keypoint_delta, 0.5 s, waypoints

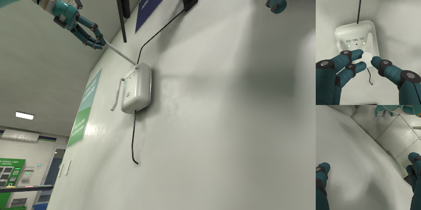R 243 -214 84, 0 100 0, -100 0 1, 126, tips 0 -75 146, 12 74 147, -12 74 147. L -213 -433 317, 69 16 71, 66 26 -70, 9, tips 0 13 144, 12 -16 146, -12 -10 146. Camera 1156, 0 -47 88, 100 0 0

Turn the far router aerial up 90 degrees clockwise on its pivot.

R500500500 L492498493533512464466486535t500526501i500478500m500473500
